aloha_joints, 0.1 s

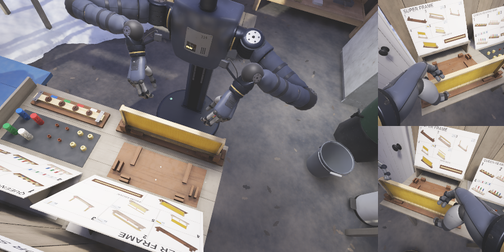R joints 105 54 -83 131 77 -66 89, 445 -75 233, -3 46 -89, 100 7 0, 35, tips 15 22 124, 24 72 125, 7 72 125, -10 40 66, -21 39 59. L joints 72 63 -46 132 75 -81 78, 457 164 232, 3 -46 -89, -100 -7 0, 37, tips 15 -21 124, 23 -73 126, 7 -73 125, -10 -40 66, -21 -39 60. Torso joints 641. Base. Camera 906 187 938, -47 -8 -88, -36 93 10
[1.258, 1.091, -0.795, 2.305, 1.309, -1.415, 1.361, 0.38, 0.015, -0.021, 0.124, 0.023, -0.073, 0.126, 0.007, -0.073, 0.125, -0.010, -0.040, 0.066, -0.021, -0.039, 0.060, 1.832, 0.947, -1.455, 2.294, 1.342, -1.155, 1.559, 0.37, 0.015, 0.022, 0.124, 0.024, 0.072, 0.125, 0.007, 0.072, 0.125, -0.010, 0.040, 0.066, -0.021, 0.039, 0.059, 0.641, 0.000, 0.000, 0.000]

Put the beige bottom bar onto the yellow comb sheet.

[1.197, 1.191, -0.733, 2.348, 1.377, -1.307, 1.372, 0.38, 0.015, -0.021, 0.124, 0.023, -0.073, 0.126, 0.007, -0.073, 0.125, -0.010, -0.040, 0.066, -0.021, -0.039, 0.060, 1.808, 1.047, -1.415, 2.367, 1.377, -1.095, 1.580, 0.36, 0.015, 0.022, 0.124, 0.024, 0.072, 0.125, 0.007, 0.072, 0.125, -0.010, 0.040, 0.066, -0.021, 0.039, 0.059, 0.641, 0.000, 0.000, 0.000]
